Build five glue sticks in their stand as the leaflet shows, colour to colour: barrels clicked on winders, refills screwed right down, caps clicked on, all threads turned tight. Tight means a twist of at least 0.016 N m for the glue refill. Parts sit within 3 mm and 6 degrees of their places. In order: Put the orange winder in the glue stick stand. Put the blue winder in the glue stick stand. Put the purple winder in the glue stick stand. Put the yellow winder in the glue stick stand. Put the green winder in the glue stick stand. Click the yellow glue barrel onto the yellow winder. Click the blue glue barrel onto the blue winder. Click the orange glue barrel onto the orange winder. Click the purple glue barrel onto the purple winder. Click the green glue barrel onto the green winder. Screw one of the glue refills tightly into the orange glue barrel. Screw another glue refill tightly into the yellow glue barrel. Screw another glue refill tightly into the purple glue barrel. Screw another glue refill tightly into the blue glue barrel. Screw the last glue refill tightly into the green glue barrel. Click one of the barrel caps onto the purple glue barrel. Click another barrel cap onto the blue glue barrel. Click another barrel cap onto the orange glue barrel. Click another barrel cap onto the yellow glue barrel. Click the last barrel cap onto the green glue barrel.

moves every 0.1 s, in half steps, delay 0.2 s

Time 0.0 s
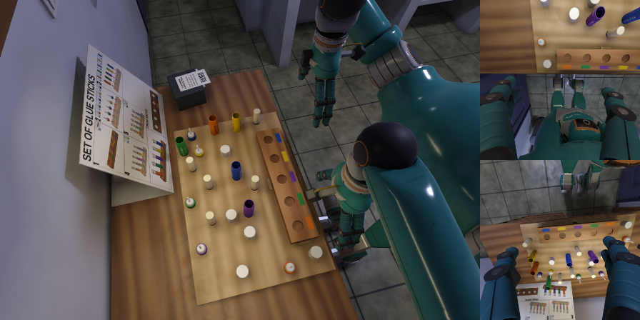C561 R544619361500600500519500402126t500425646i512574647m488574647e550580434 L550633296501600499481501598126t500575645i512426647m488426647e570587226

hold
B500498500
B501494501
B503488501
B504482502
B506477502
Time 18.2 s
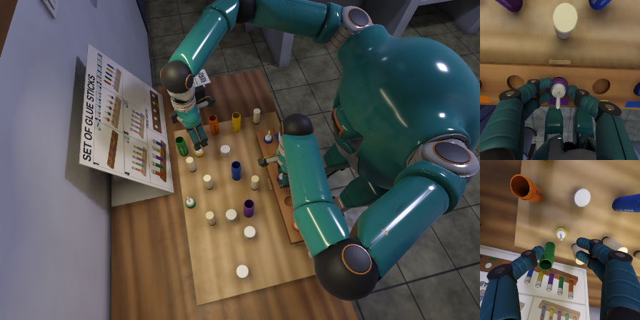C561 R465666365500600500554500416049t500466645i512533647m488533646e502605431 L534680339500600500478500598021t500519645i512481647m488480646e543612265

hold
hold
R500532500t500505500i500495500m500495500 Lt500495498i500504499m500504499
R502566500 Lt500499500i500501500m500501500
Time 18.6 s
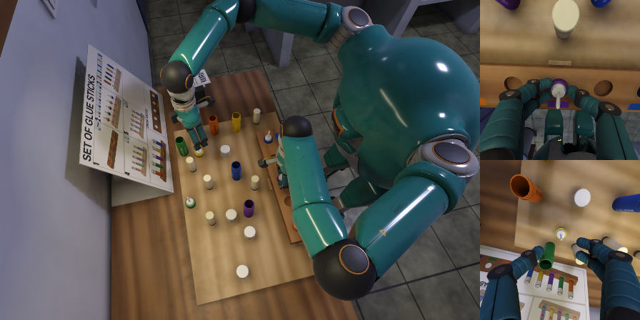C561 R465666365500600500554500416049t500466645i512533647m488533646e502605431 L534682339500600500478500598021t500519645i512481647m488480646e543613265

R502586500i500495500 Lt500501500i500498500m500498500
R500580498t500505500i500495500m500495500e494534496 Lt500503500i500497500m500497500
R500556498t500505500i500495500m500495500 Lt500504500i500496500m500496500
R500528500t500505500i500495500 L500500500t500509500i500492500m500492500
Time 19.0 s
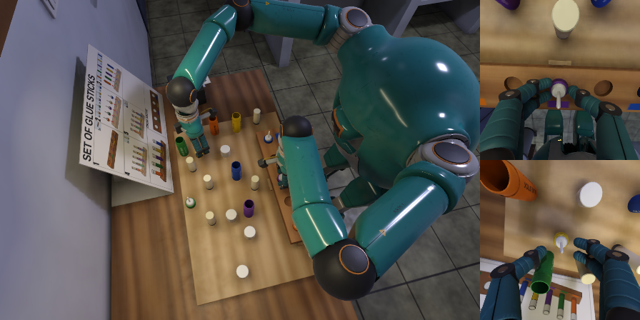C561 R466681365500600500554500416040t500471645i512528647m488528646e501611431 L534682339500600500478500598024t500521646i512479647m488479647e543613265

Rt500505500i500495500m500496500 Lt500511500i500489500m500490500
Rt500505500i500495500m500496500
R500500500t500505500i500495500m500496500
Rt500505500i500495500m500496500
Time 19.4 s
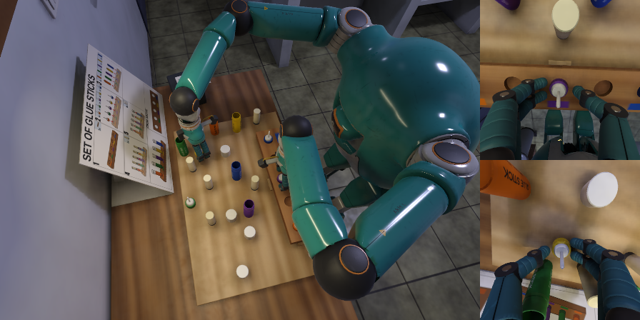C561 R466686365500600500554500416028t500477645i512522647m488523646e500615431 L534682339500600500478500598045t500532646i512469647m488469647e543613265

Rt500499500i500498500m500496500 Lt500501500
Rt500501500m500499500
Rt500505498i500496498m500497499 L500496500
Rt500511496i500493497m500495498 L496468500500494500500
Ri500493498 L486440497500486500500
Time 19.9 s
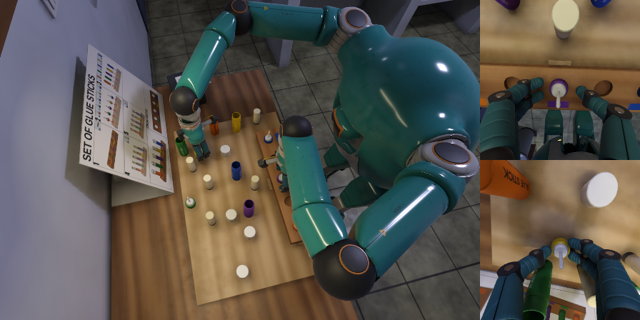C561 R466686365500600500554500416024t500479646i512520647m488520647e500615431 L534682339500600500478500598049t500533646i512467647m488468647e543613265

Rm500494498 L451432488500478500500
Ri500493498 L415442477500472500500e508470502
Ri500492498 L393464470500470500500e500482506
R500494500t500509497m500493498 L381480469500470500500
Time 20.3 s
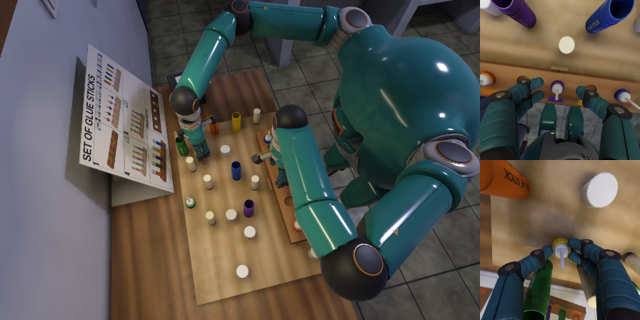C561 R466686365500600500554500416022t500481645i512519646m488520646e500615431 L526670337500600500466500594049t500534646i512467647m488468647e545608265

R502466500500502500500 L377490467500470500500
R508432498500504500500t500510497 L377494467500470502500
R532406495500506498500 L379494467500470502500
R560402494500506498500i500492497e515438513 L381494469498470502500
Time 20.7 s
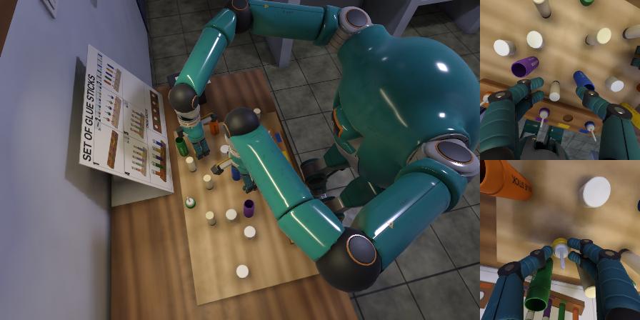C561 R466681365500600500553500415022t500481645i512519647m488520646e500613431 L500666331501600500445500584049t500534646i512467647m488468647e543607268

R590426490500506500500 L381496469498468502500
R616458487502508500500 L389500470498470502500
R627486485502508498500 L415510477498476502500
R631500485500508498500e508476498 L445516486498484502500
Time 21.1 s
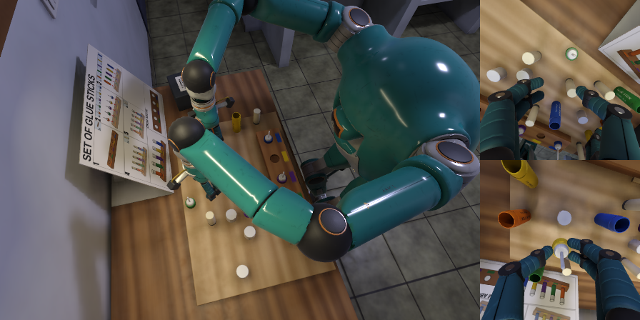C561 R481664363499600500549500413021t500481645i512519646m488520646e503602435 L474665324501600500427501568049t500534646i512467647m488468647e536609278

R633510483500508498500e507476486 L474514493500492502500
R629518483500508498500e505482474 L492504498
R615542485500508498500e499500464
R596562488500506498500e494512458 L498500500498500502500
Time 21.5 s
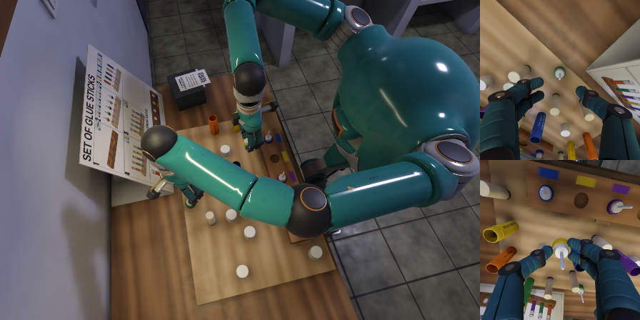C561 R510664359499600500543500410021t500481645i512519646m488520646e505596434 L464667322501600501420501561049t500534646i512467647m488468647e531612288

R560564494500506496500
R528554497
R508532500500502498500
R500512500
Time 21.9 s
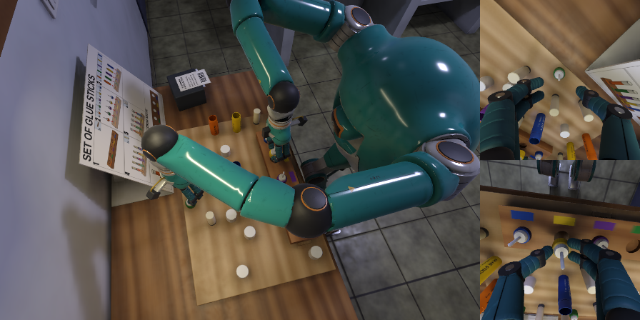C561 R527676357500600500539500408021t500481645i512519646m488520646e504597426 L464667321500600500420500561049t500534646i512467647m488468647e531612288

hold
hold
hold
hold
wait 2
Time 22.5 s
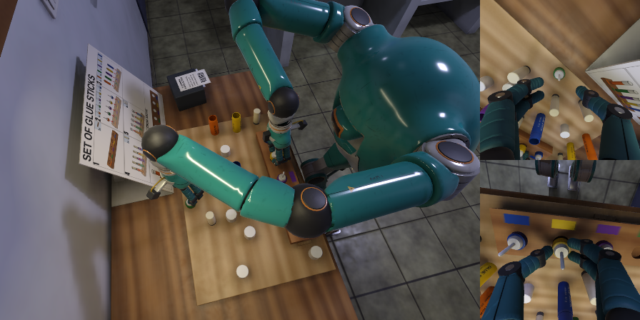C561 R527679357500600500538500408021t500481645i512519646m488520646e503600425 L464667322500600500420500561049t500534646i512467647m488468647e531612288

hold
R502502500
R502504498
R502506498
R500508500
R500510502
R500510500
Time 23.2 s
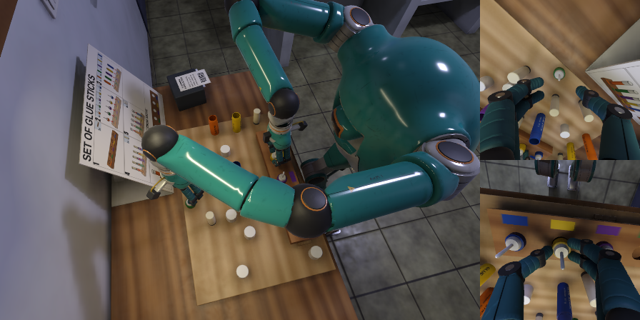C561 R528680356500600500538500408021t500481645i512519646m488520646e503600425 L464667322500600500420500561049t500534646i512467647m488468647e531612288

hold
R500502500
hold
hold
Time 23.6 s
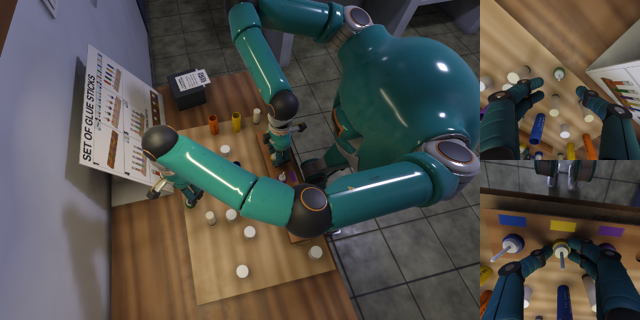C561 R528682356500600500538500408021t500481645i512519646m488520646e503602424 L464667322500600500420500561049t500534646i512467647m488468647e531612288

Rt500507497i500494498m500494498 L500532502t500496500i500504500m500504500
Rt500502499i500498499m500498499 L500566502t500495500i500505500m500505500
Rt500499500i500501500m500501500 L500586500t500495500i500505500
Rt500498500i500502500m500502500 L498584498t500495500i500505500m500505500
Rt500497500i500503500m500504500 L500558500t500495500i500505500m500505500
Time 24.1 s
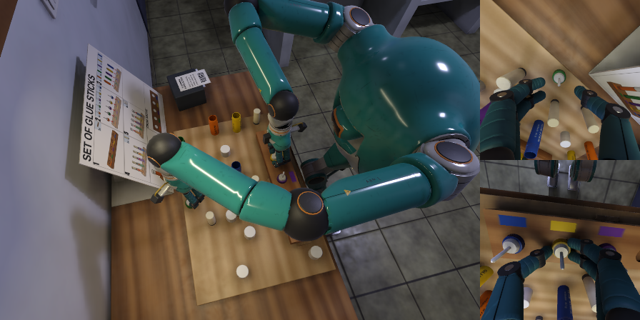C561 R528682356500600500538500408023t500480645i512520646m488520646e503602424 L464676322500600500420501561042t500530646i512470647m488471647e530615288

Rt500496500i500504500m500505500 L500528500t500495500i500505500m500505500
Rt500495500i500505500m500505500 L500510500t500495500i500505500m500505500
Rm500503500 L500504500t500495500i500505500m500505500
Ri500502500 Lt500495500i500505500m500505500
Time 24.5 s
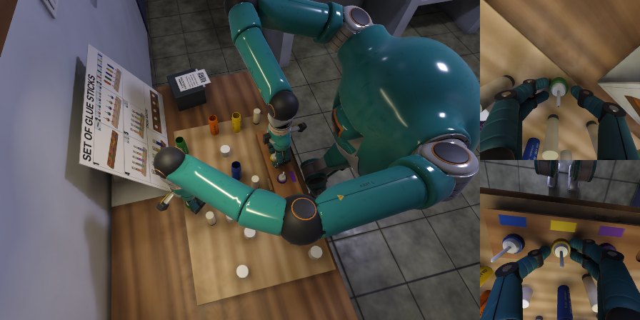C561 R528682356500600500538500408032t500476645i512524646m488525646e503602424 L464687322500600500420500561030t500524646i512476647m488477647e530622287

Lt500495500i500505500m500505500
Lt500499500i500502500m500502500
Lt500496498i500503499m500503499
R500494500 L500494500t500491497i500506498m500506498
R500464500 L502468500t500488495i500509497m500508497
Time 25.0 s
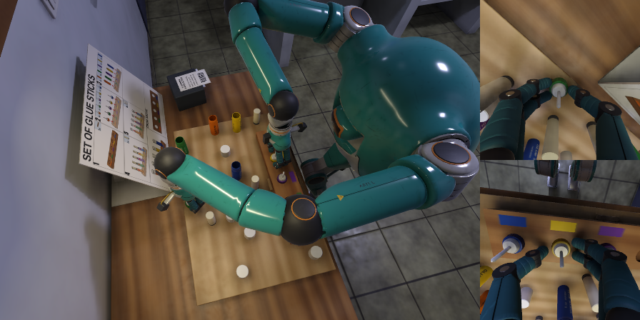C561 R528682356500600500538500408035t500473645i512526646m488526646e503602424 L464687322500600500420500561024t500521646i512480647m488480647e530622287

R494434506 L508434500t500489496
R471422531 L530408501t500489496i500509497m500509497
R444430558e515468585 L556402502e530436455
R423458581500500500500e516488603 L586424503
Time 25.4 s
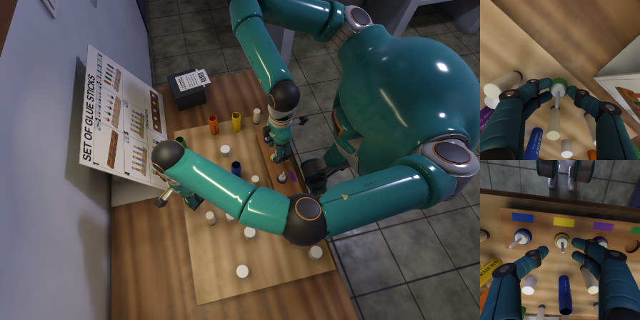C561 R525670359500600500538500408035t500473645i512526646m488526646e504596430 L467675322500600500420500561022t500519645i512480647m488481646e532615284

R414488594e517510611 L612456501
R412504594e520518601 L626482499
R415506587e524516587 L630496499
R437510571 L632504501
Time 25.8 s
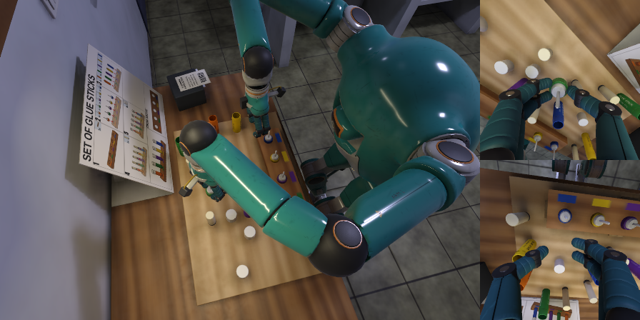C561 R510664376501600499538499408035t500473645i512526646m488526646e507595448 L486663322499600499421500561021t500519645i512480647m488481646e539607273

R456510548 L632506503
R477506523 L630512501502500496500
R492502506500500502500 L626522499e552492458
L612544499
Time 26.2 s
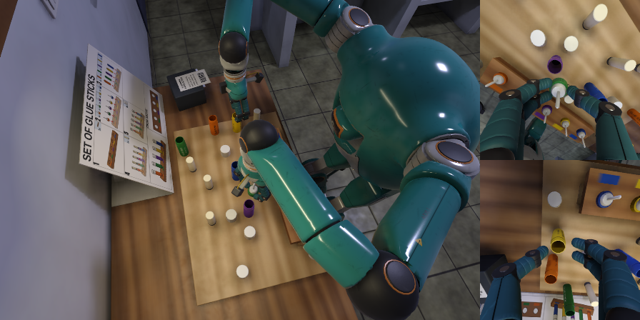C561 R497666390501600500538499408035t500473645i512526646m488526646e512599463 L514664321499600499421499561021t500519645i512480647m488481646e552604258

L594562500
L558564502
L524552501
L508532502
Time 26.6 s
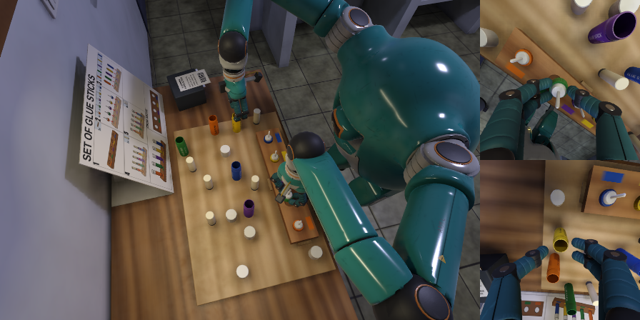C561 R497666390500600500538499408035t500473645i512526646m488526646e512599464 L537675321500600500420500561021t500519645i512480647m488481646e561607250

L502512500
L500502500
hold
hold
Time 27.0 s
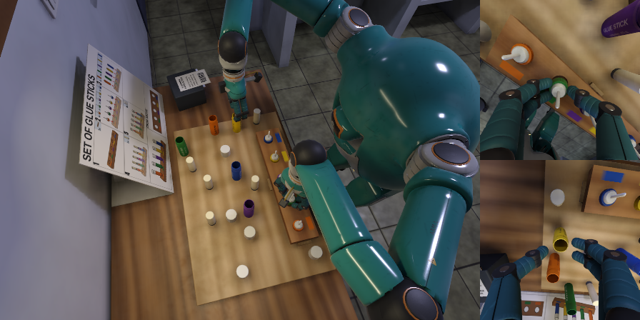C561 R497666390500600500538500408035t500473645i512526646m488526646e512599464 L538680321500600500421500561021t500519645i512480647m488481646e560609250

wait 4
L498502500
L498504500
L500506500
L500508500
L500510500
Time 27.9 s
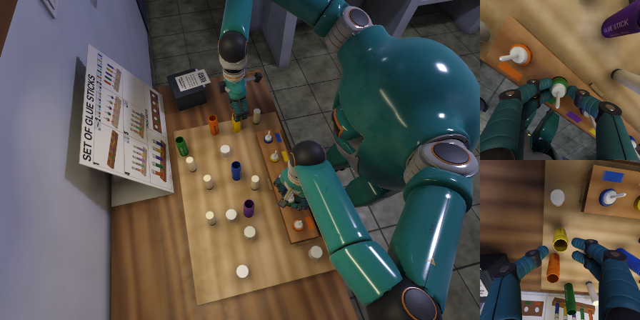C561 R497666390500600500538500408035t500473645i512526646m488526646e512599464 L538680321500600500421500561021t500519645i512480647m488481646e560609250

L500510500
hold
hold
hold
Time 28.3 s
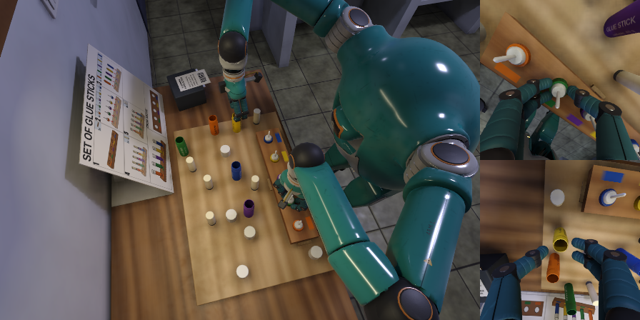C561 R497666390500600500538500408035t500473645i512526646m488526646e512599464 L538682321500600500421500561021t500519645i512480647m488481646e560610250

R500512500t500504500i500495500m500496500 Lt500495499i500505499m500504499
R498524502 Lt500500499i500501500m500501500
R498526502t500504500m500496500 Lt500501500i500498500m500498500
R500522500t500504500i500495500m500496500 Lt500502500i500497500m500497500
Rt500504500i500495500m500496500 Lt500503500i500495500m500496500
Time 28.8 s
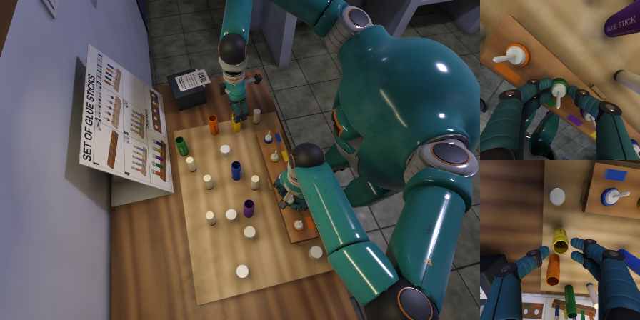C561 R497670390500600500538500408029t500476645i512522646m488523646e511601464 L538682321500600500421500561023t500521645i512480647m488480647e559610250

Rt500504500m500496500 Lt500505500i500494500m500495500
R500500500t500504500i500495500m500496500 Lt500505500
Rt500499500i500501500m500496500 Li500496500
Ri500501500m500499500 Li500497500
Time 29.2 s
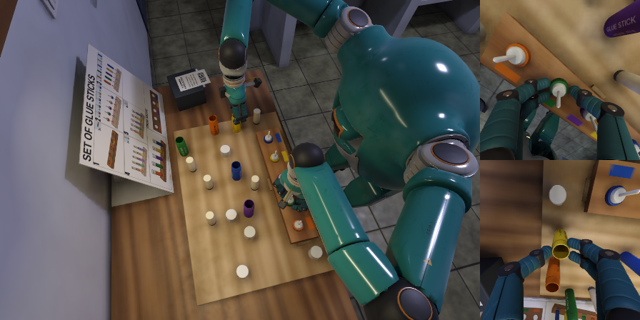C561 R497672390500600500538500408022t500480645i512519647m488520646e511602464 L538682321500600500421500561030t500524645i512476647m488477647e559610250

Rt500507498i500494498m500496499
Rt500515495i500489496m500492497 L500494500
Rt500510497i500492498m500495498 L498466500
R500496500t500510496i500492497m500493497 L492434504i500501500
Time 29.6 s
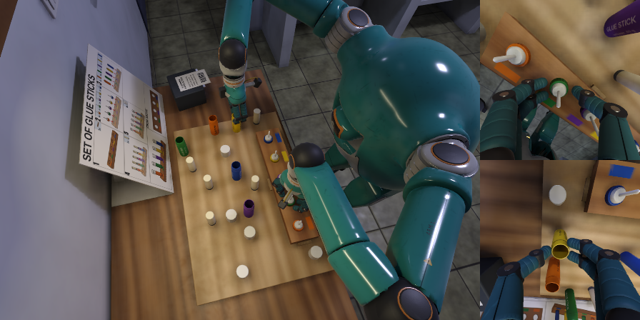C561 R497672390500600500538500408022t500479645i512518647m488518647e511602464 L538682321500600500421500561036t500527645i512473647m488474647e559610250

R502474498t500511496i500490497m500491497 L463422522i500502500e485460521
R506446494t500512495i500489496 L432430541e456462546
R517422481 L404458558
R531410467 L391488564
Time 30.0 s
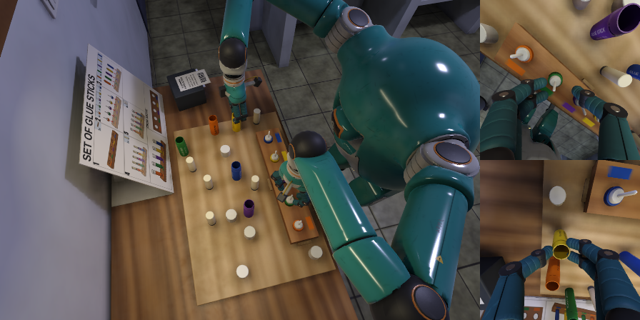C561 R497668390500600500538500408018t500482645i512517646m488518646e512599463 L532668324500600500420500561036t500527645i512473647m488474647e556603255

R548420446e500452452 L387504565
R563440431t500513495i500489496m500490496 L394508560
R573458423i500488496m500489496 L416510549
R577472419 L441510534
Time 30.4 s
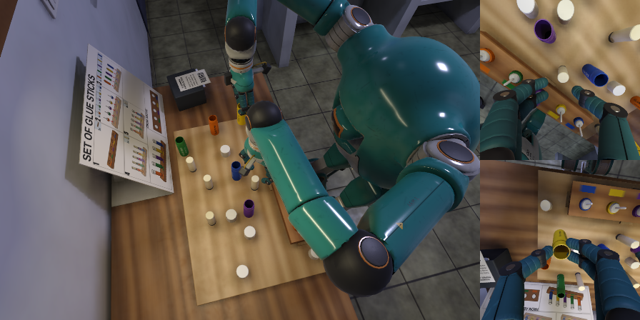C561 R505650381500600500538500408018t500482645i512517646m488518646e512589454 L509665338501600500421501561036t500527645i512474647m488474647e540605273

R579488417e496472408 L471508515
R575504421e500476410
R552540444e495500428 L500502500
R527572471500500498500t500515494m500489496e486524455
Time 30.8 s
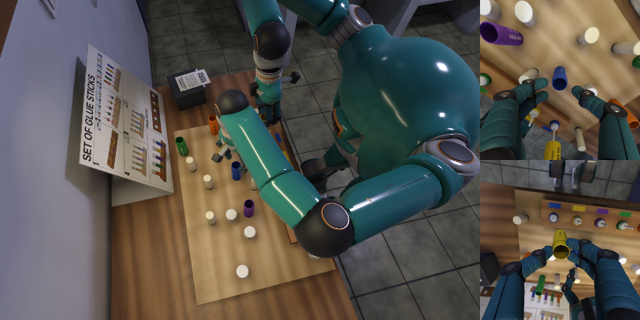C561 R522646363500600500538500408018t500482645i512517646m488517646e511583435 L499667345501600500421501561036t500527645i512474647m488474647e536606279

R510574490t500516493i500486495m500487495e483530479
R502550498t500517492
R500526500t500517493
hold
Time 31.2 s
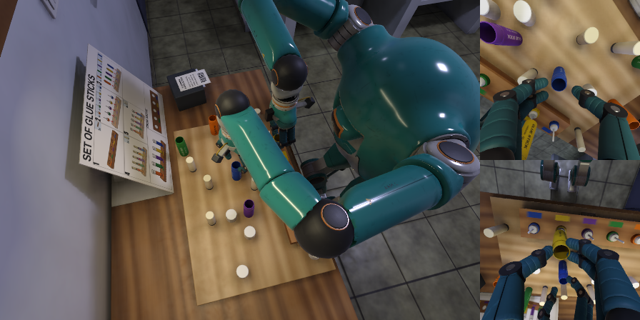C561 R527659356500600500538500408018t500482645i512517646m488517646e508588428 L499667345501600500421500561036t500527645i512474647m488474647e536606279

hold
hold
R500500500
hold
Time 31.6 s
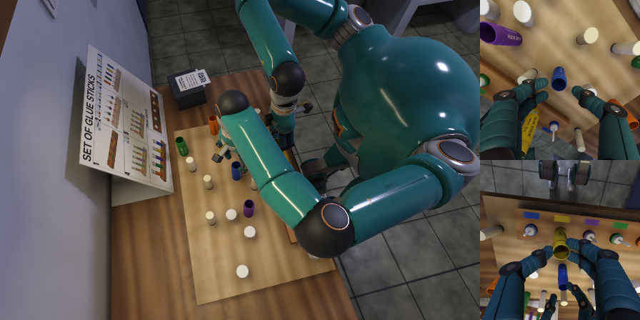C561 R528661356500600500538500408017t500482645i512517646m488517646e507589428 L499667345501600500421500561036t500527645i512474647m488474647e536606279

hold
R502502502498500500500
R504504502496500500500
R504510502
R502516500
R500526500
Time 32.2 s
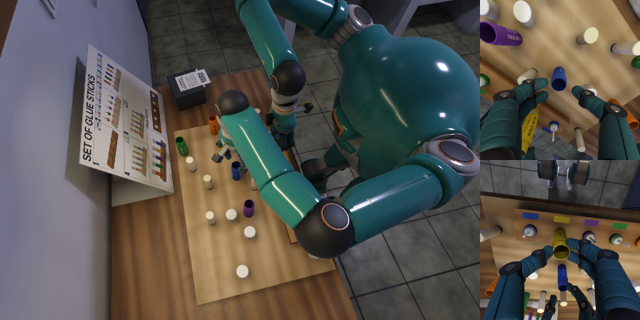C561 R528662357500600498539498408017t500482645i512517646m488517646e507589429 L499667345501600500421500561036t500527645i512474647m488474647e536606279

R500532500
R500528502500500498500
R500522502
R500510502
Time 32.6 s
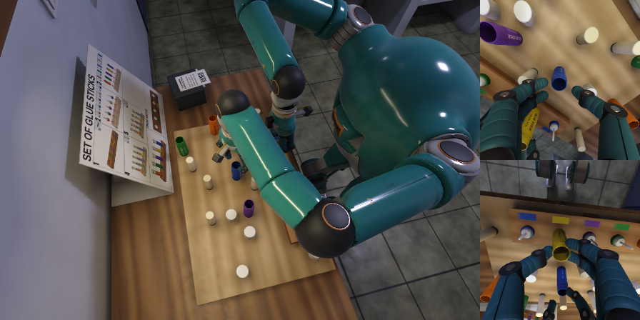C561 R528665356500600497538498408017t500482644i512516645m488517645e506591428 L499667345500600500421500561036t500527645i512474647m488474647e536606279

R500498502 L498500498
R500498502
hold
Rt500512496i500491497m500491498
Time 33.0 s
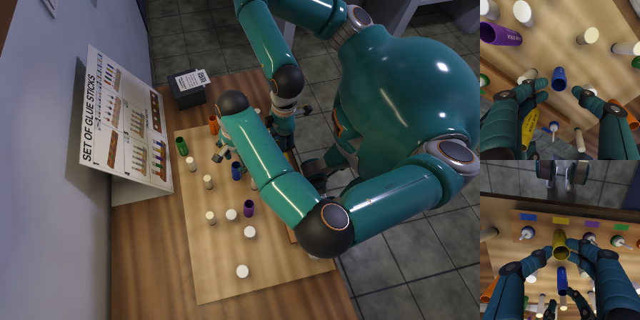C561 R528664356501600498538497408017t500482645i512516646m488517645e506591429 L499667344501600500421500561036t500527645i512474647m488474647e536606279

hold
Rt500509497i500493498m500494499 L500502500t500496500i500504500m500504500
R498500500t500503499i500498499m500498499 L500512500t500495500i500505500m500505500
Rt500499500i500501500m500501500 L500524500t500495500i500505500m500505500
R500500500t500498500i500502500m500502500 L498526500t500495500i500505500m500505500
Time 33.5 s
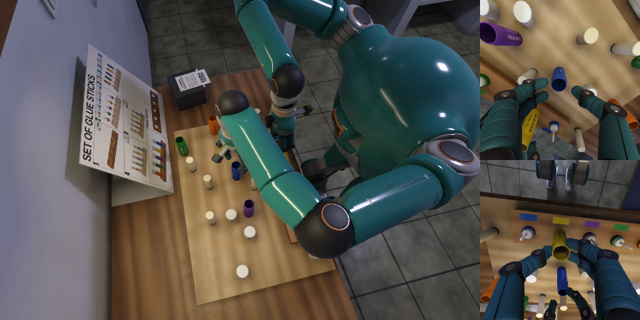C561 R528664357501600498539497408018t500482645i512516646m488518646e506591429 L499667344500600500421500561033t500526645i512475647m488476647e536606279

Rt500497500i500503500m500503500 L498522500t500495500i500505500m500505500
Rt500496500i500504500m500504500 L500512500t500495500i500505500m500505500
Rt500494500i500508500m500507500 Lt500495500i500505500m500505500
Rm500505500 Lt500497499i500503499m500502499
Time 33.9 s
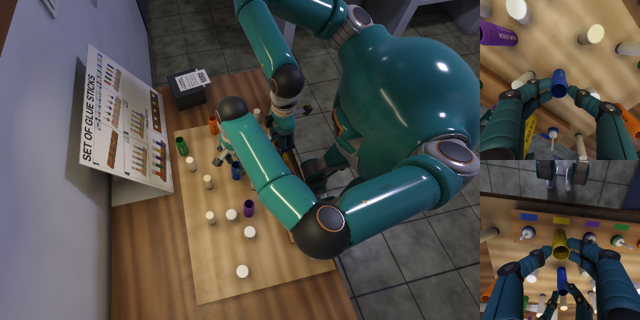C561 R528664357501600498538498408025t500478645i512519646m488521646e506591429 L499672345501600500421500561021t500520646i512481647m488482647e535609279

Lt500489496i500508497m500508497
Ri500502500 Lt500482492i500513495m500513495
Rm500501501 Lt500481491i500514494m500514494
R500494500 Lt500481491i500515494m500515494
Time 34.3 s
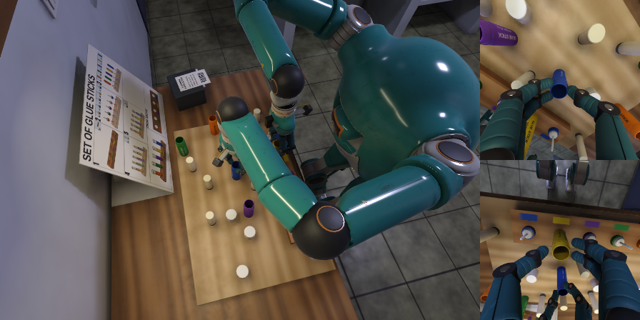C561 R528664357501600498538498408035t500473645i512526646m488525646e506591429 L499672345501600500421500561019t500518646i512482647m488483646e535609279

R496466502 Lt500482492
R486440513e515470525
R456448542500500502500e514478559
R425470573
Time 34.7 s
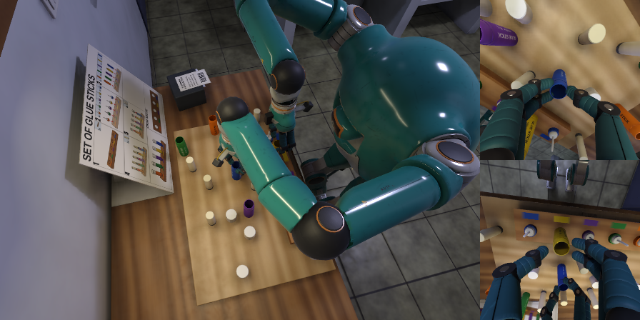C561 R528659357501600498538498408036t500473645i512526646m488526647e507590430 L499673344501600500421500561017t500517645i512483646m488483646e535609279

R408486590502500500500
R404492592 L500496500
R406494592e519520583 L502468502
R406494592502500502500e523516573 L508436510
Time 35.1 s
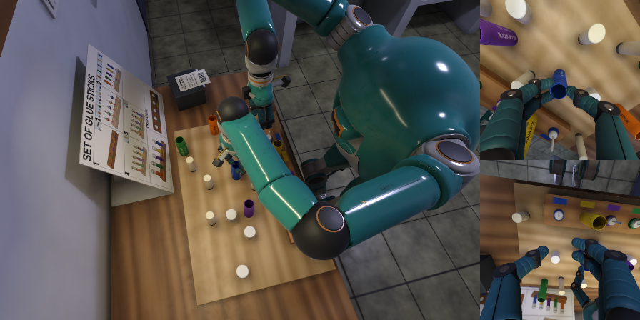C561 R511652373501600498538498408036t500473645i512526646m488526647e510589447 L499673345501600500421500561017t500517645i512483646m488483646e535609279

R404494592e525512563 L523410527
R406496592 L540402548
R408494590502500502500 L559418570500500500500e500446542
R413496584 L572442585e496450554
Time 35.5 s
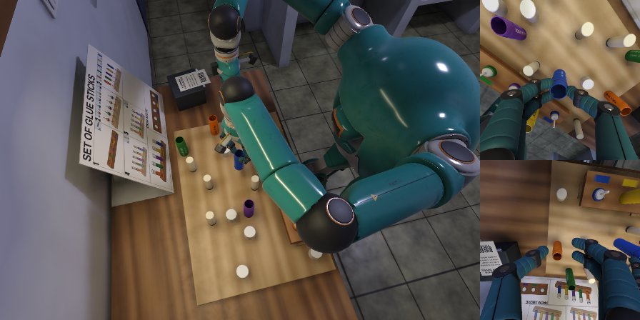C561 R490651394501600498538498408036t500473645i512526646m488526647e515594464 L502657348500600500420500561017t500517645i512483646m488483646e536603281

R433502565 L578462593
R454506546502500502500 L576484593
R475506523 L559532570
L538570547
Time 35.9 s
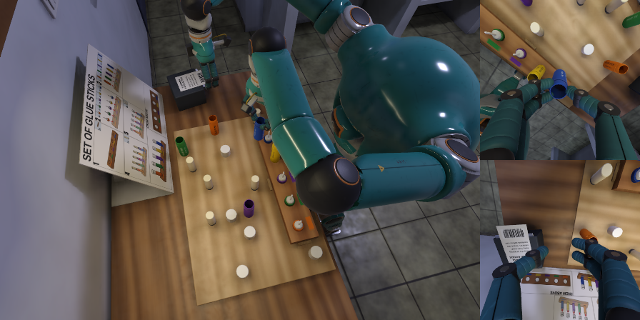C561 R474651410501600499538499408036t500473645i512526646m488526647e518597472 L518646367500600500420500561017t500517645i512483646m488483646e535592292

L517576521
L504558506
L500532500
L500512500
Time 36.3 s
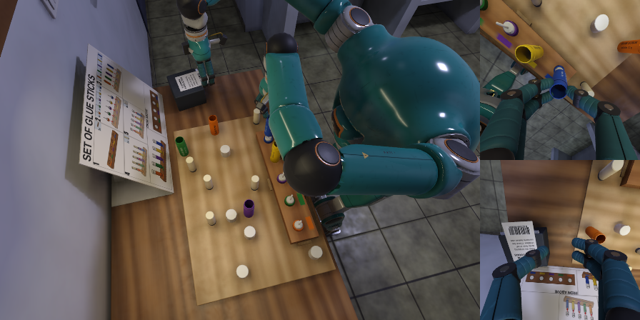C561 R472651412500600500539500408036t500473645i512526646m488526647e518597472 L525660375500600500420500560017t500517645i512483646m488483646e531597301

hold
hold
hold
L500500496500500498500
L498504496498500496500
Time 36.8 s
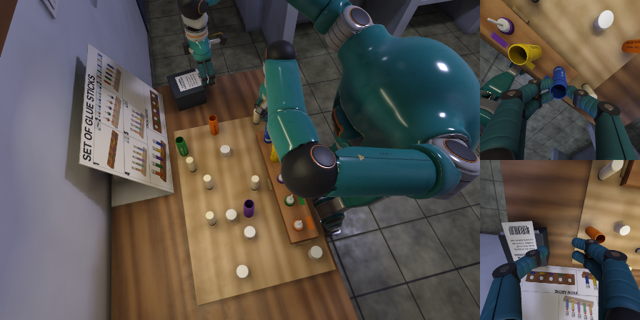C561 R472651412500600500539500408036t500473645i512526646m488526647e518597472 L525661376500600500420500561017t500517645i512483646m488483646e531598301

L498510498
R500500500 L500518500
L502526500
L500532500
